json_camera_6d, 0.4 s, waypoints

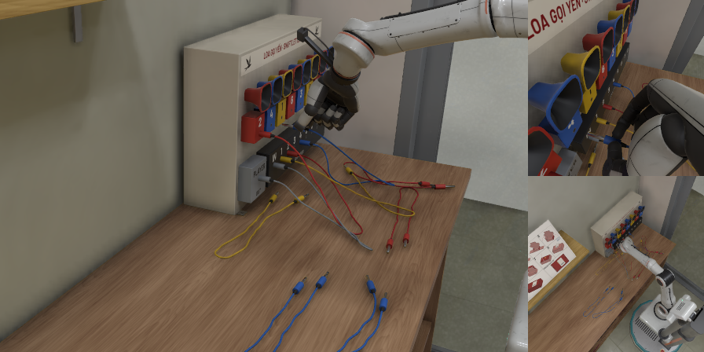R 86 -106 1579, -53 77 35, 36 -18 92, 0, tips 24 52 155, 26 78 157, 10 64 89, -14 61 80, -31 60 73. Base. Camera 684, 4 -93 -37
{"arm": {"position": [0.086, -0.106, 1.579], "rotation": [-0.770, -0.611, 0.184, 0.358, -0.175, 0.917], "gripper": 0.000, "thumb": [0.024, 0.052, 0.155], "index": [0.026, 0.078, 0.157], "middle": [0.010, 0.064, 0.089], "ring": [-0.014, 0.061, 0.080], "little": [-0.031, 0.060, 0.073]}, "base": [0.000, 0.000, 0.000]}

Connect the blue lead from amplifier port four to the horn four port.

{"arm": {"position": [0.079, -0.103, 1.580], "rotation": [-0.766, -0.615, 0.188, 0.358, -0.167, 0.919], "gripper": 0.000, "thumb": [0.025, 0.061, 0.151], "index": [0.028, 0.069, 0.153], "middle": [0.010, 0.064, 0.089], "ring": [-0.014, 0.061, 0.079], "little": [-0.030, 0.060, 0.072]}, "base": [0.000, 0.000, 0.000]}
